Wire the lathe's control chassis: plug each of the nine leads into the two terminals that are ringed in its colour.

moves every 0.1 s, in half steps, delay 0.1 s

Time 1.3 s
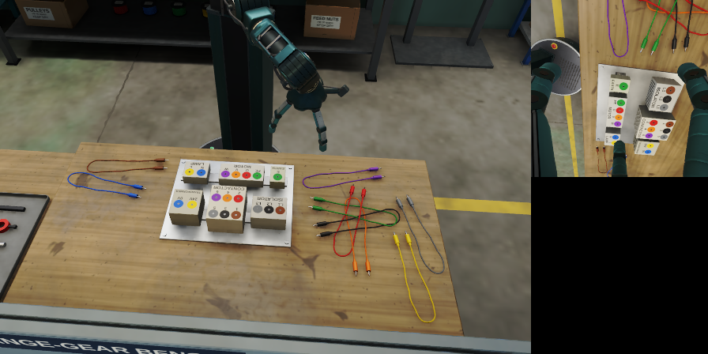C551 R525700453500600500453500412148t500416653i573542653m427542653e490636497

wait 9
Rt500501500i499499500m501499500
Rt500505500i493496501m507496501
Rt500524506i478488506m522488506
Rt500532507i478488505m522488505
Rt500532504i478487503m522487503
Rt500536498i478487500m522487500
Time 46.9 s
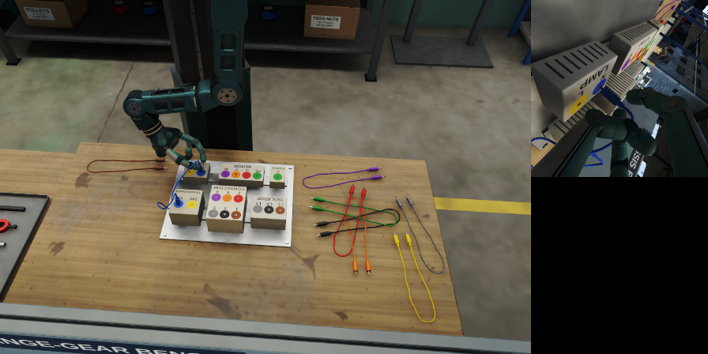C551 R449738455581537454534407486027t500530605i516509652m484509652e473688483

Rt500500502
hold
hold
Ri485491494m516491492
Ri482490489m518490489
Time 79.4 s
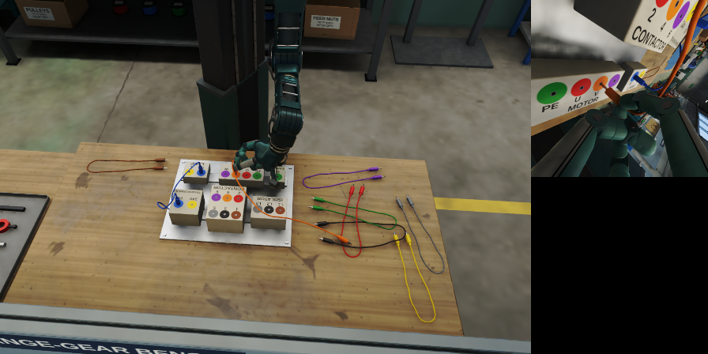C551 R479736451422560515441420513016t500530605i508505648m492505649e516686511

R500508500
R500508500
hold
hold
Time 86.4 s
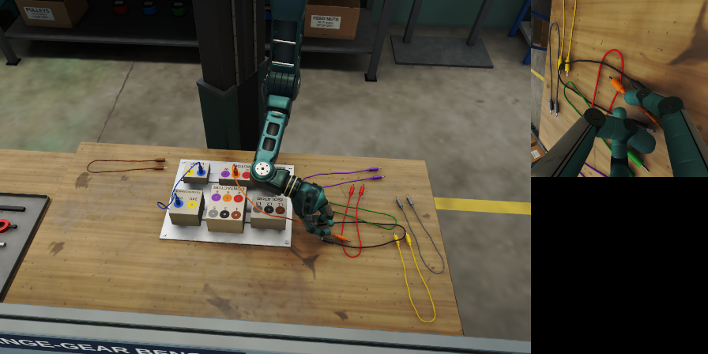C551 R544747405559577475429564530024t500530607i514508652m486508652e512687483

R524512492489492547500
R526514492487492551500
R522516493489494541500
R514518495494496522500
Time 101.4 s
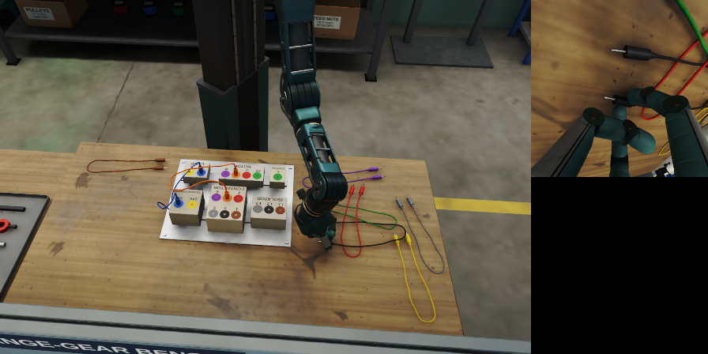C551 R540756398534594492592465479021t500530607i518510652m494503648e523681461

R500502502i482489490m513493491
Ri486492491m519489484
Ri489494494m521488483
Rm520488484
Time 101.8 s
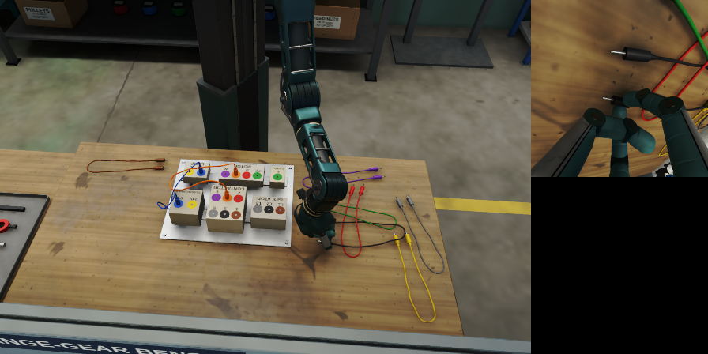C551 R540756398534594492592466479019t500529607i513507650m492505649e523681461

Rt500500498m519488484
Ri487494493m519488484
Ri488494493m519488484
Ri487494494m519488484
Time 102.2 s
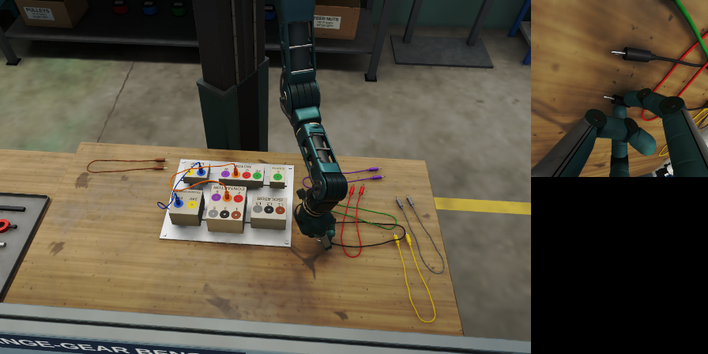C551 R540756398533594492592466479019t500529605i513508650m493504648e523681461

hold
hold
hold
hold
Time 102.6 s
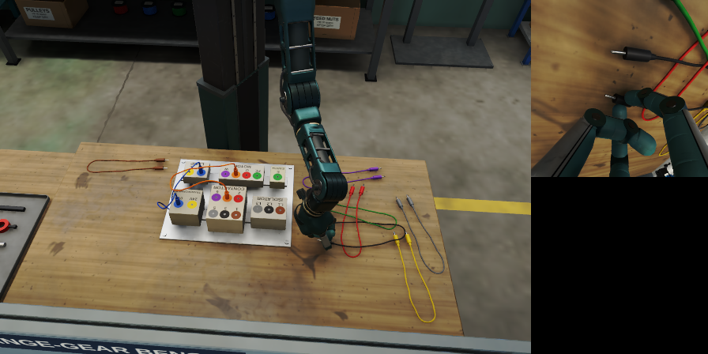C551 R540756398534594492592466479019t500529605i514508651m494504648e523681461

hold
hold
R500490502
R500478502
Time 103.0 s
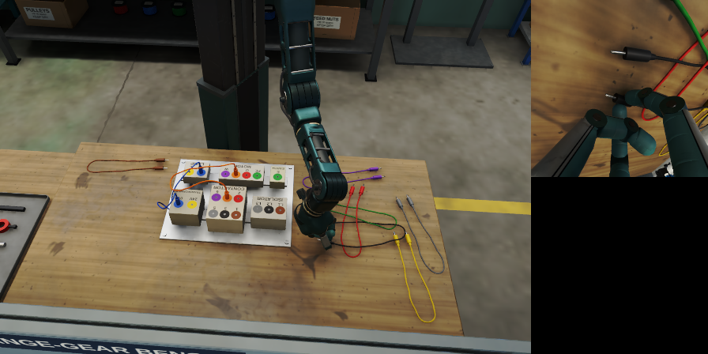C551 R540756398534594492592466479019t500529605i515509651m494504648e523681461

R500468500
R500466500
R500478500
R500492500
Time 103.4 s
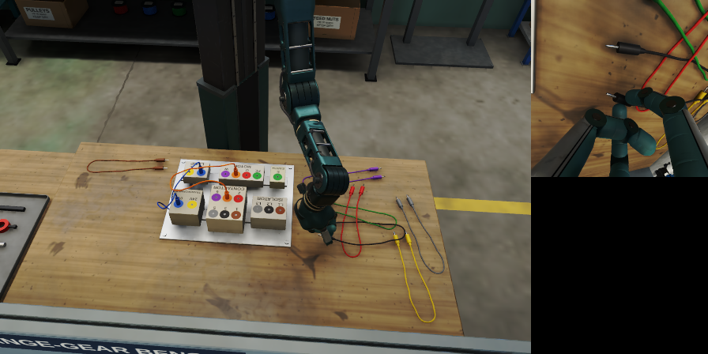C551 R540749398533594492592466479019t500529605i515509652m494503648e522681463

hold
hold
R492494501498494498500
R482488503496486496500
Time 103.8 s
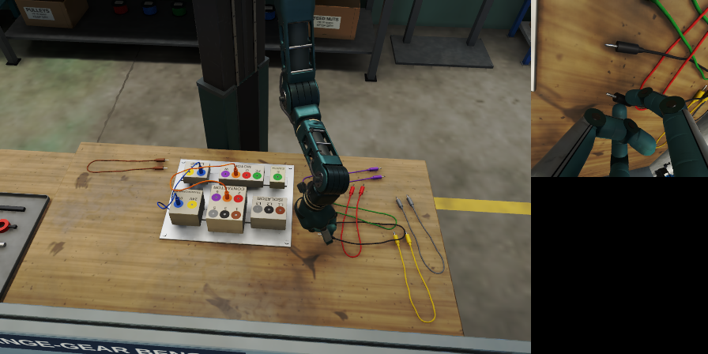C551 R540749398534594493592466480019t500529605i515509652m494503648e522681463

R478486500494466494500
R479486493489446493500
R485492483485434493500
R493496478484430495500
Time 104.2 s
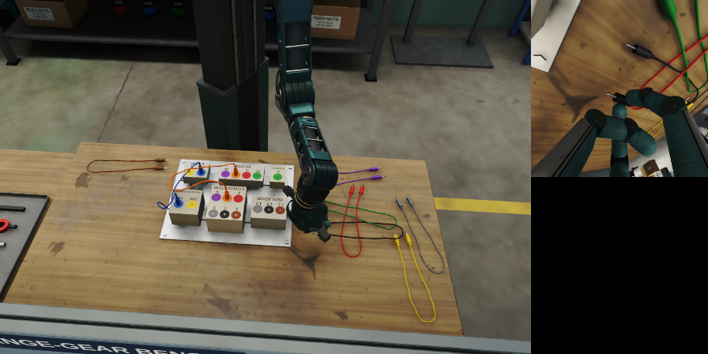C551 R536746397539592498592461509019t500529605i515509652m494503648e520682465

R498500476482428499500
R500502478480428503500
R501504480476430508500
R501502482475430512500
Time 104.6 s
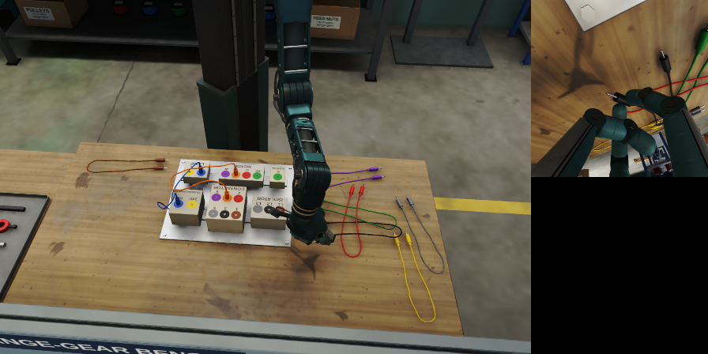C551 R535746393538592506574466558019t500529605i515509652m494503648e519682465

R503504484473432516500
R503504482471434520500
R505504482469436522500
R505506480468438526500
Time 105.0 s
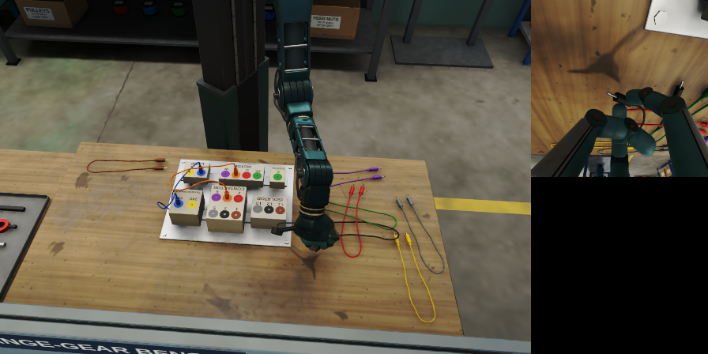C551 R535747388524597503539488591019t500529605i515509652m494503648e519683467

R505508480464442531500
R504510476464446531500
R504518464472460524500
R505526452481476515500
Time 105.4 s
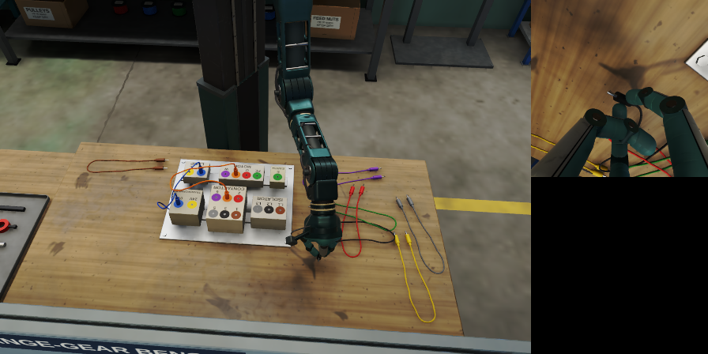C551 R536749383505599485499515599019t500529605i516509652m495503647e520685473

R505528456
R502526472
R499516488500500500500
Rt500500502
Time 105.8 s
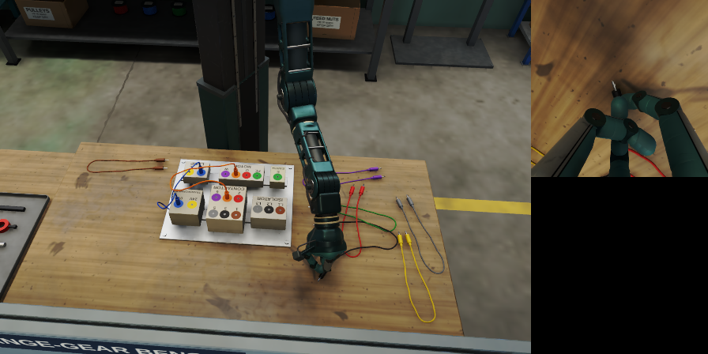C551 R537755375502598480491520598015t500529605i506503648m510494634e521683467

R500498502t500499500
hold
hold
hold
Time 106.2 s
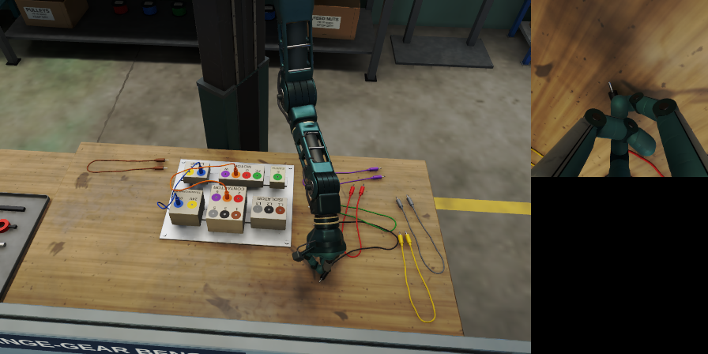C551 R537755375502598479491521597014t500529604i504502647m511493633e521683466

Rt500500501
Rt500501501
Rt500501502
Ri513508506m490506511
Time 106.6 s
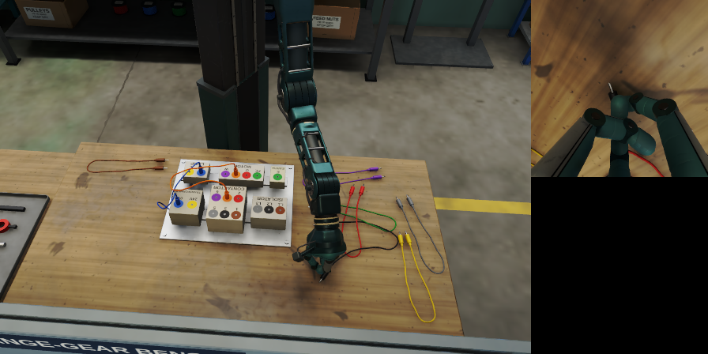C551 R537755375502598480491521597015t500529605i504502647m512493633e521683466

Rm484509514
Rm484510513
Rt500500498m483510510
Ri504502501m482510509
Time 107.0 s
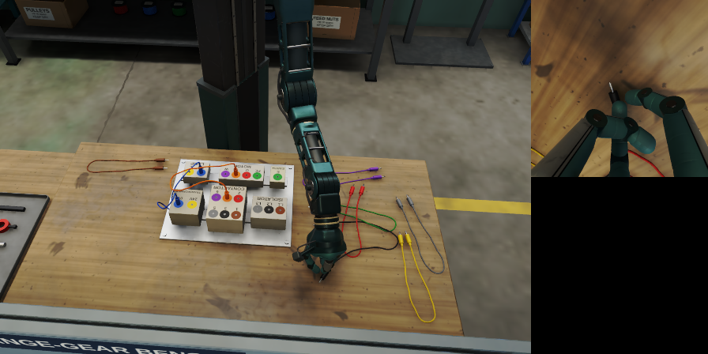C551 R537755375502598479491521597016t500530606i516509652m498501645e521683466

Ri502501501m481511510
Rm481511509
Rt500500501i499500500m480511508
Rm480511507
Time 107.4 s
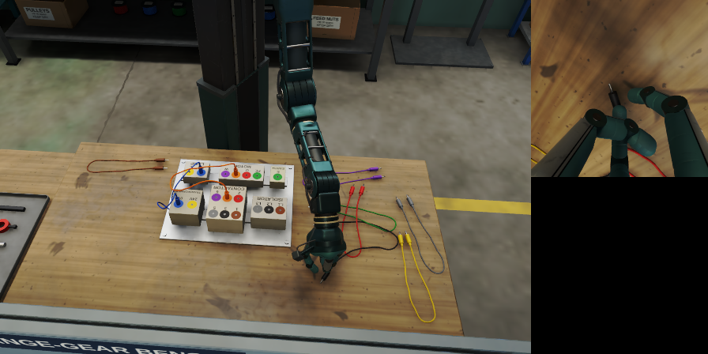C551 R536753375502598478491522597025t500530604i518510653m490506649e521683466

Rt500500502m480511507
Rm480512506
Rm481511506
Rm484509506
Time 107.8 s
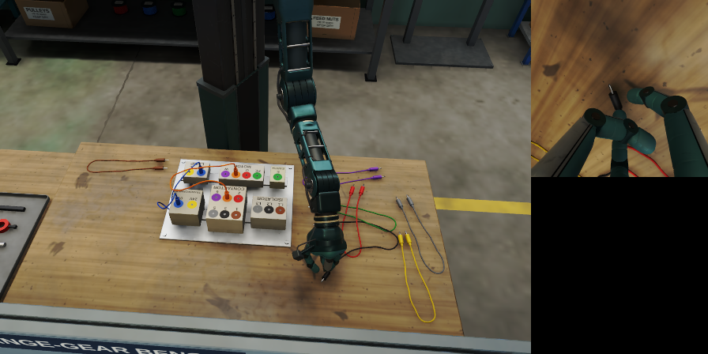C551 R537753375502598479491521597034t500530607i517510653m478513653e521683466

Rm497502504
Rm501500503
R500504502
R500492504
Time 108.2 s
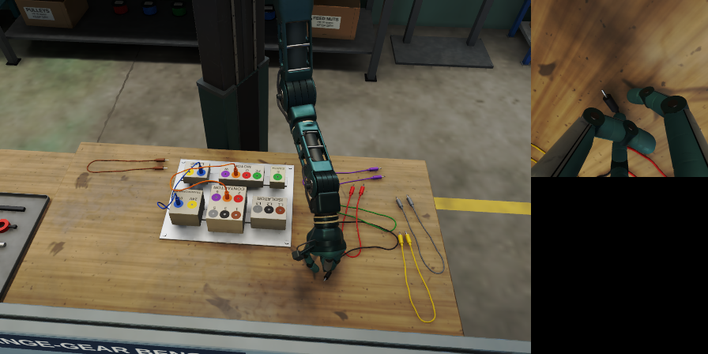C551 R537753375503598479491521597034t500530607i517510653m477513655e521683466

R500472506500502504500
R505442514502508506500
R510426523503518512500m500500501
R516436529493532517500
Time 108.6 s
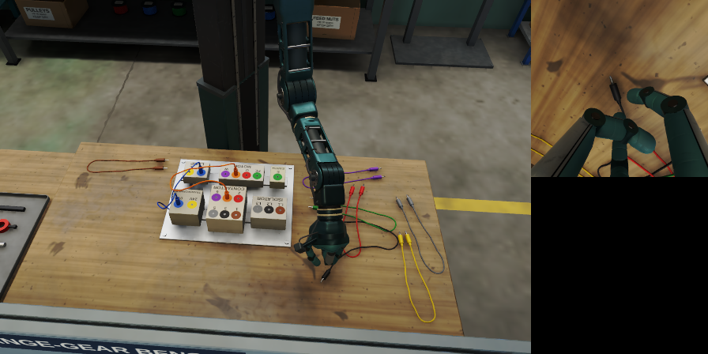C551 R537745377499598481495519598035t500530607i517510653m476514656e521684469

R520456529477542520500
R522472529459542515500
R522478527444534508500
R522482529440524500500
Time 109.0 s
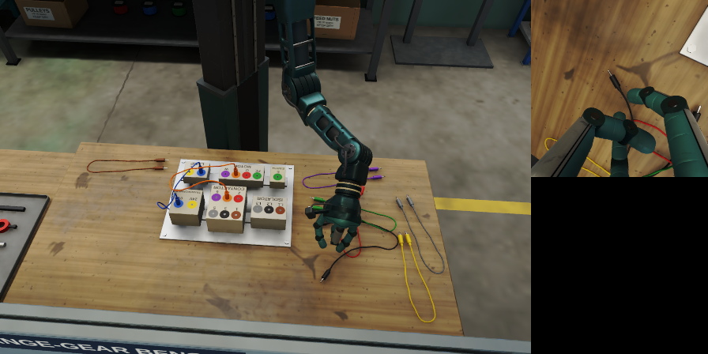C551 R541736383481591464518540590035t500530607i517510653m476514657e524685477

R520488525446514498500
R511510509468506498500
R504526496
R499522492
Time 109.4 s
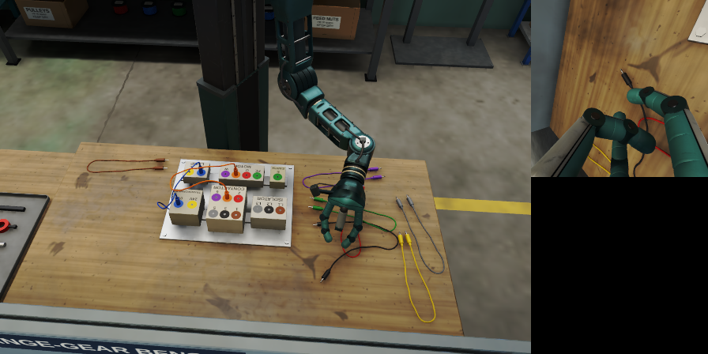C551 R544735386478576439526565572035t500530607i517510653m476514657e522687485

hold
R500500498
hold
hold
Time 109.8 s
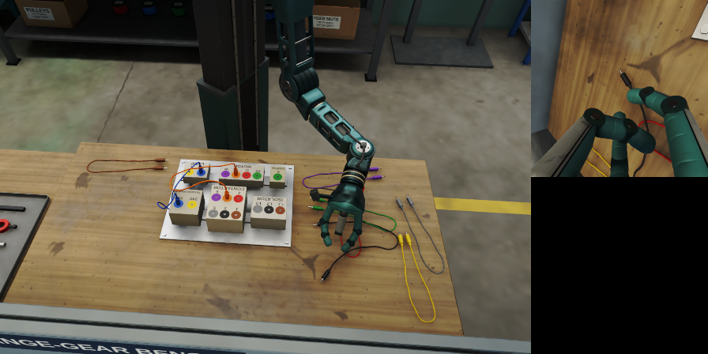C551 R544737385478577440526564572035t500530607i517510653m476514657e523687484

Rm495503499
Rm504497497
Rm507496496
hold
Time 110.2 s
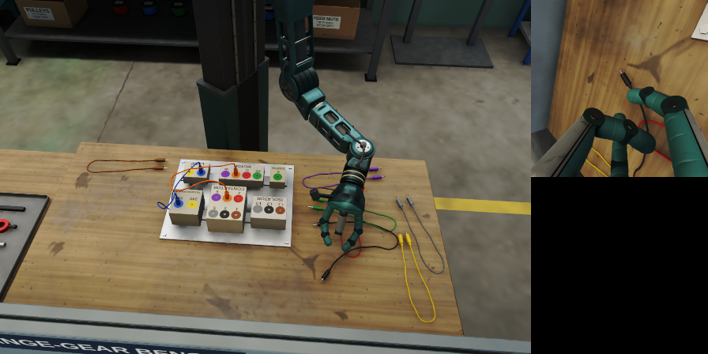C551 R544737385478577440526564572034t500530607i517510653m477513655e523687484

hold
hold
hold
hold
hold
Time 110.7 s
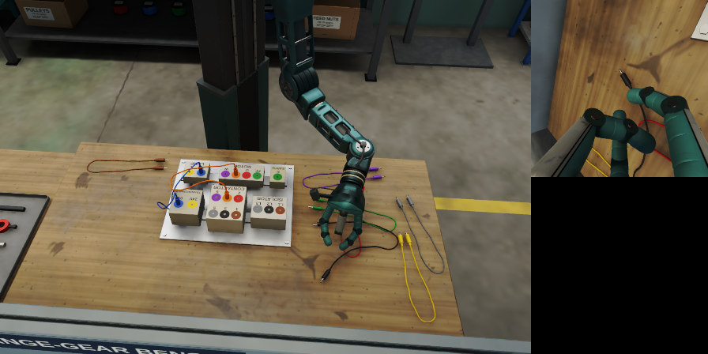C551 R544737385478577440526564572030t500530607i517510653m482510653e523687484

R500510494502504498500
R499522488506510496500
R501534482510520495500
R501540480510526495500
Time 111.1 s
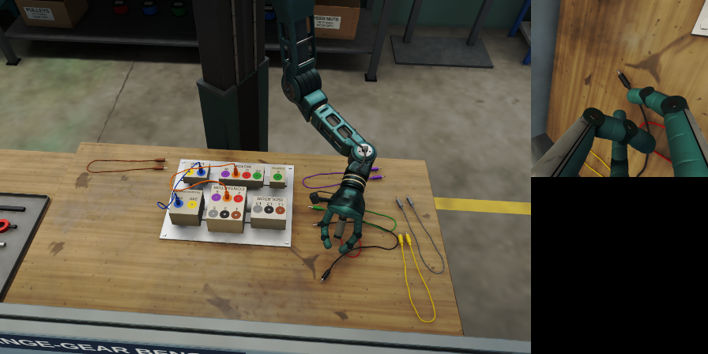C551 R543740384476579443531562572030t500530607i517510653m482510653e525686482

R501532482508522497500
R499522488506514498500
R500510496
hold
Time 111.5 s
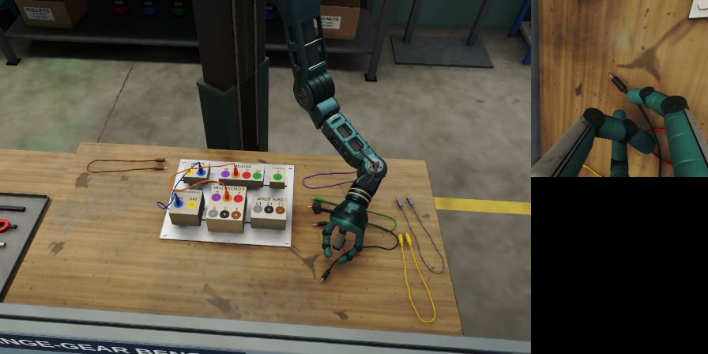C551 R543747381471582451542557570030t500530607i517510653m482510653e532683471

hold
hold
R495512492
R493524482
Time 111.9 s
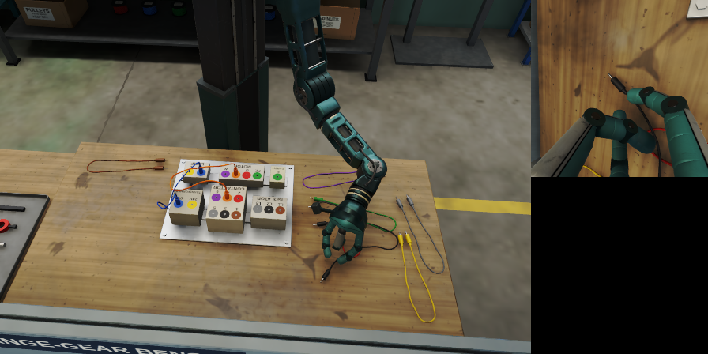C551 R543747381471582451542557570030t500530607i517510653m482510653e532683471

R491528481
R491526483500502500500
R493526488
R496522494
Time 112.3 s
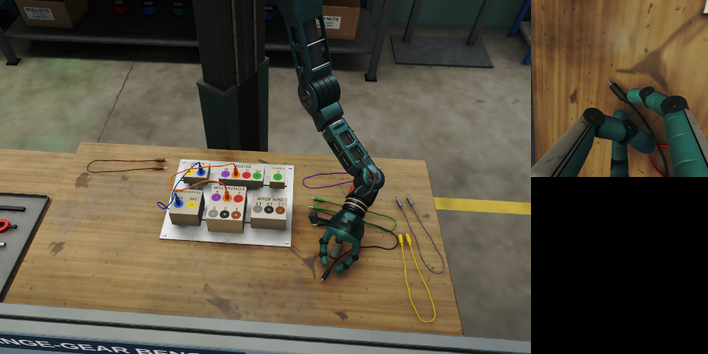C551 R541753377470582451543557570030t500530607i517510653m482510653e535680465

R498516498
R498512500
R496512500i502501501
Ri504502502m497502502
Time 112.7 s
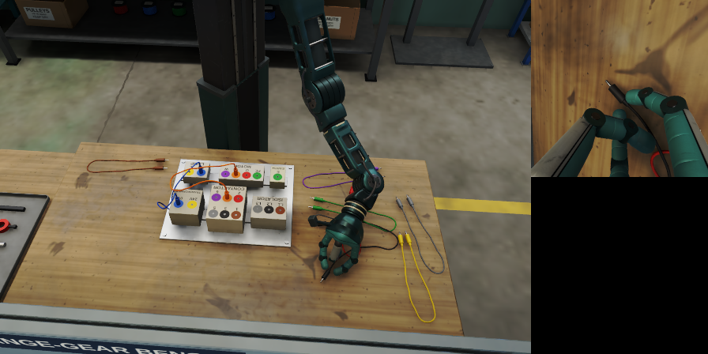C551 R541754377470582450543558570027t500530607i515509652m484509652e537678461

Ri506503503m496502503
Ri507504503m495503503
Ri495497501m505497501
R496512500502500502500i489494495m511494494
Ri490494495
R498506500i498498498m503498497
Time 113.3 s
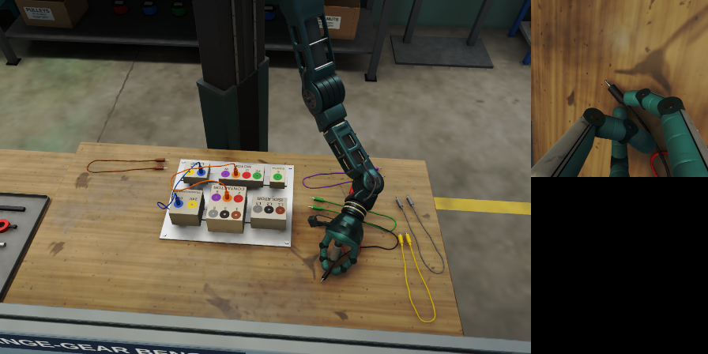C551 R541755377470582451542558570019t500530607i510506651m490506651e537678461

Ri501501501
Rt500500499i502501501
Rt500499498m503498499
Ri501500501
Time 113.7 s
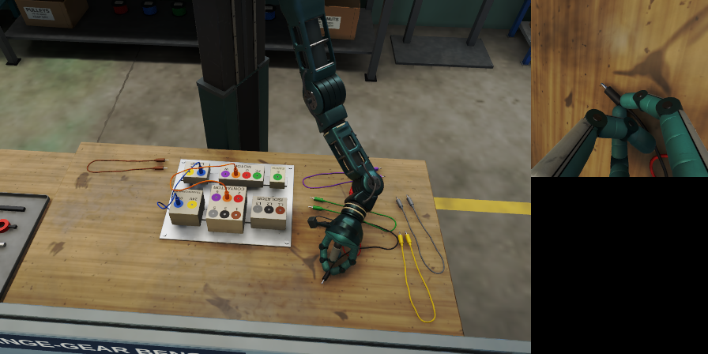C551 R541755376470582451542558570017t500530607i509505649m491505649e537678461

Rt500499498i501500501m503498498
Rt500499497i502499501m502498498
Rt500500498i502499501m502498498
Rt500501500i503499502m502497499
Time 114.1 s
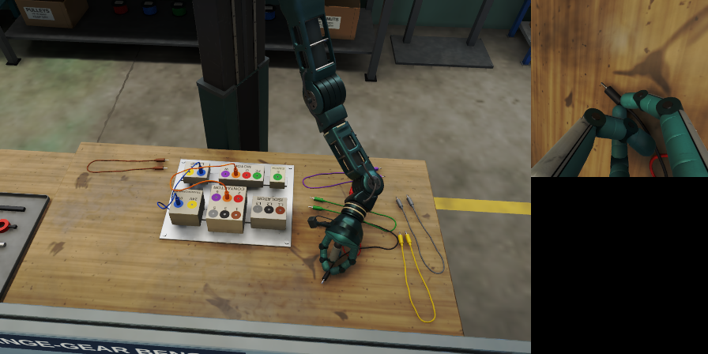C551 R541755376470582451542558570016t500528603i509505649m491505649e537678461

Rt500500501i503499502m502497499
Rt500501504i504499502m501497499
R498506500i505499502m500497499
R498510500i506499502m500497499
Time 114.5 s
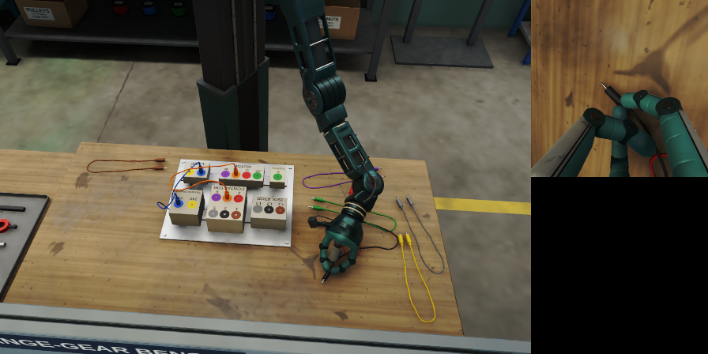C551 R541755376470582451542558570017t500529604i509505650m491505649e537678461

R498510500t500500499i507499503m499497500
R498508500t500499498i508499504m497498501
R498494500i509499504m496498501
R498480500i510499504m495498502
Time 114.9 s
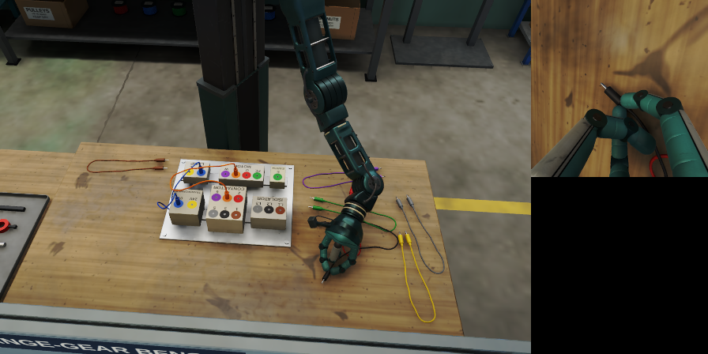C551 R541755376470581451542558570017t500529605i509505649m491505649e538677460

R498466500i490494494m511493492
R500462502t500501501i487492493m512493492
R500476504
Rt500501501
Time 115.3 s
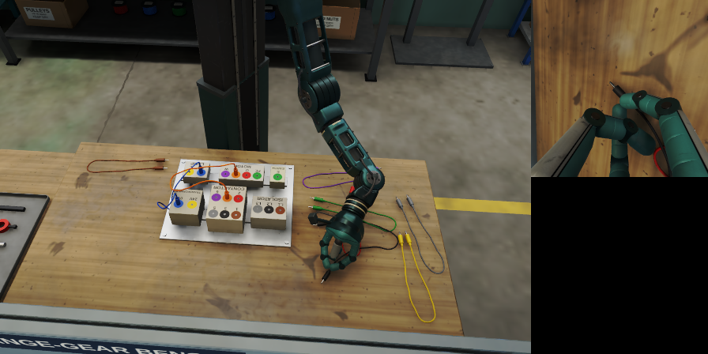C551 R541750376470582451542557570012t500529605i507504649m495503646e534681466

Rt500500501
R500500498
Rt500499499
Rt500499498
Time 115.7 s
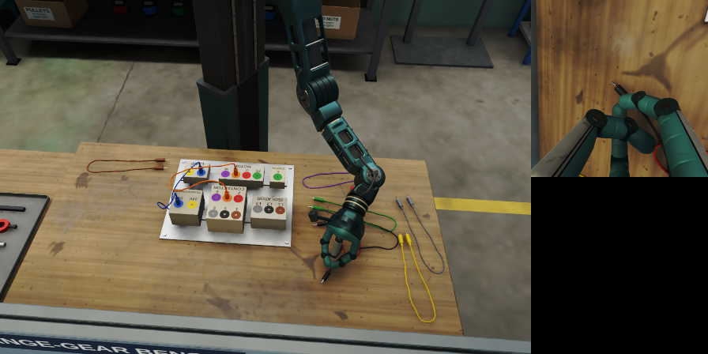C551 R541749377470582451542557570012t500530607i507504649m495503646e534681466

R500502502
R500514500
R502526500
R500530498t500501501
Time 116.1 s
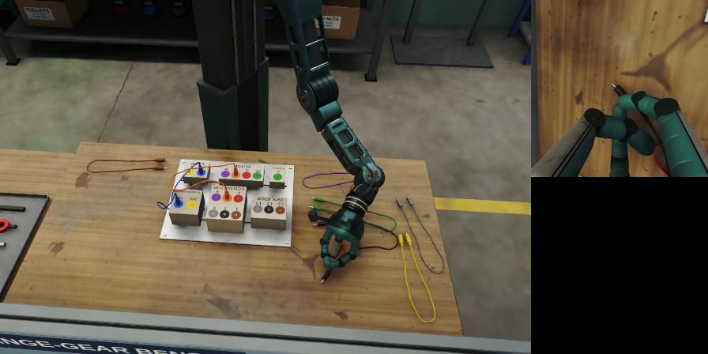C551 R541750377470582451542558570012t500529604i507504649m495503646e534681466

R500524498t500501502
R500514500
hold
hold
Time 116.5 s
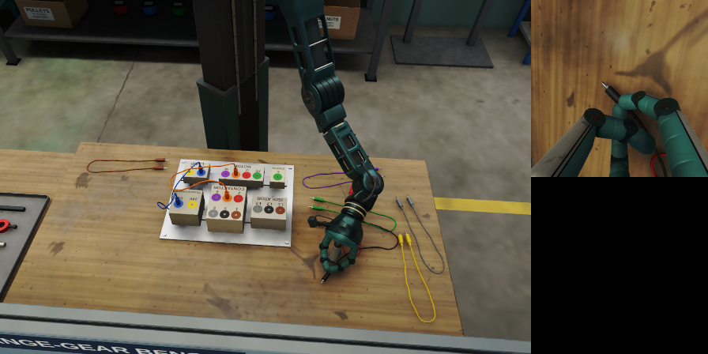C551 R541755376470582451542558570012t500530606i507504649m496503645e537678462

Rt500500499
Rt500499498
Ri509505504m495503505
Ri510506504m488507507
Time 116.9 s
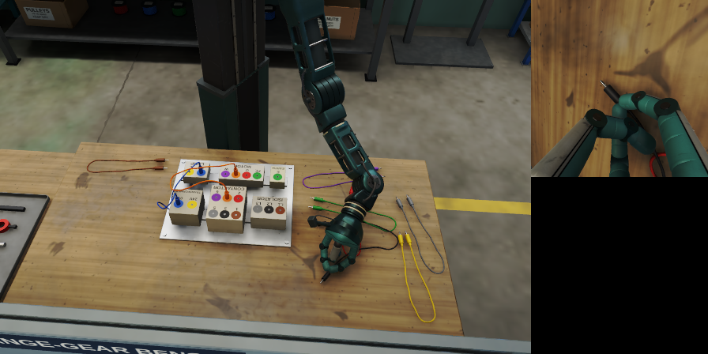C551 R541755377470582451542558570012t500529605i507504649m495503645e537678462

hold
Rt500501501i506503501m482511507
Ri507504501m480511507
Rt500501502i509505502m485509505
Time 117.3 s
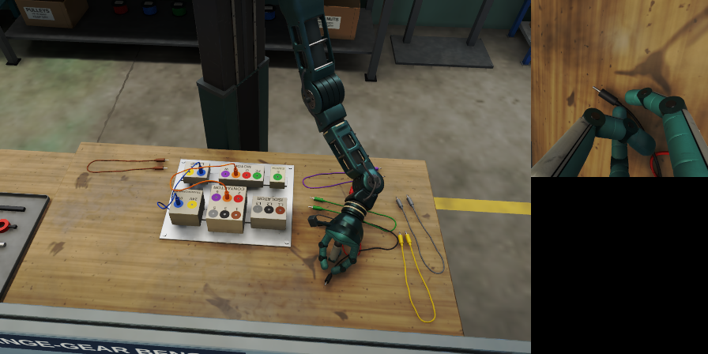C551 R541754377470582451542558570025t500529605i515508652m485508651e537678462

Ri509505503m485509505
hold
Ri505503503m488507505
Ri502501503m490506504
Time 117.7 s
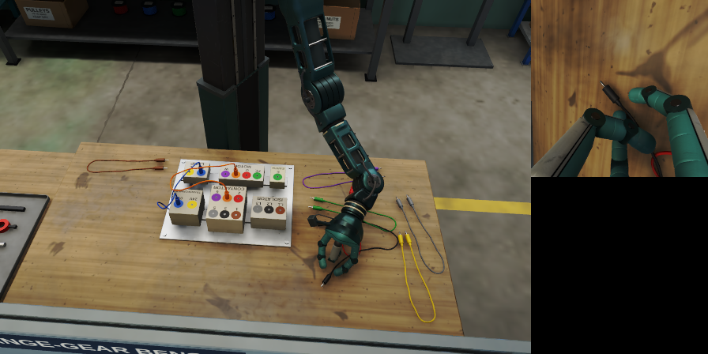C551 R541754376470582451542558570033t500530607i520511653m481511653e537678462

Ri500500503m492505504
Ri498499502m494504503
hold
R500510500
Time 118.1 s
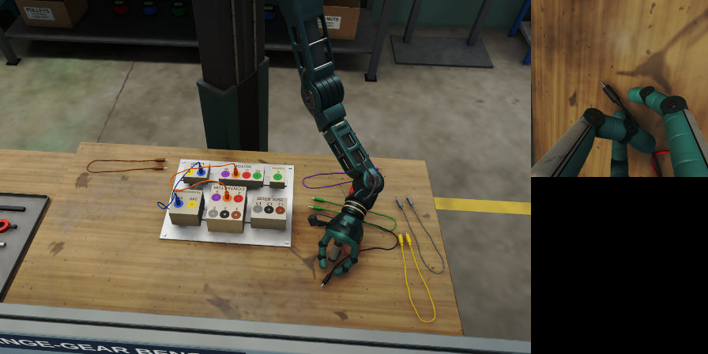C551 R541753376470581451542558570032t500530607i518510654m481511654e537678462

R500504502
R502492506
R507466512496504502500i501500497m503499498
R513438515490510507500i500500497m507496495
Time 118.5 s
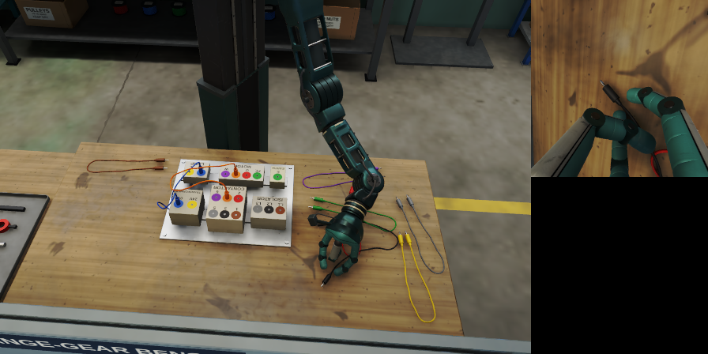C551 R541753377470582451542557570032t500530607i517510655m479512655e536679464

R517416509488518507500m506497497
R516412501492520507500m501499500
R514428493496514504500
R507454491498506502500
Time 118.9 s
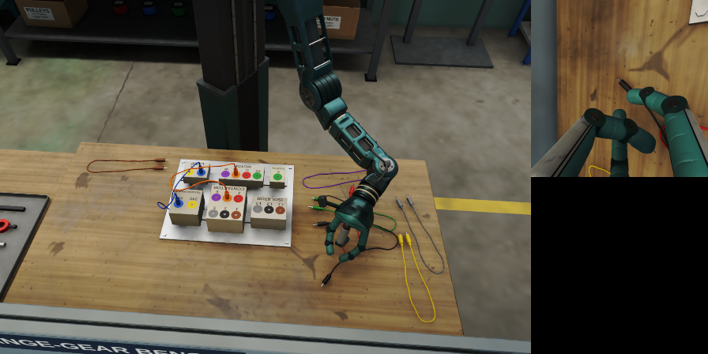C551 R544737379462577449547564561029t500530607i517510652m484509652e536681467

R502476494
hold
hold
hold
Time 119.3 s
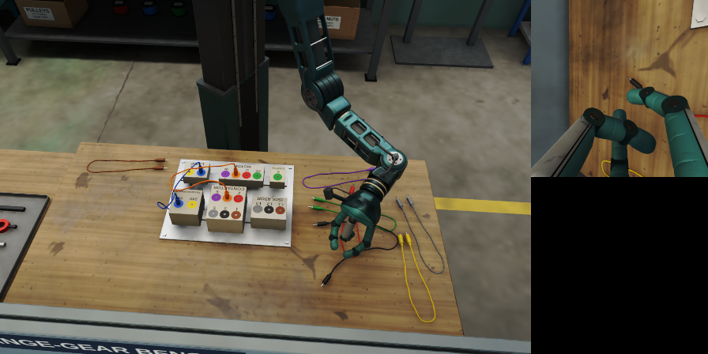C551 R545731377460576450548564560029t500530607i517510652m483510653e537680467

R500502500
R500512500e502510498
R500526500e502526498
R500542500e502538498
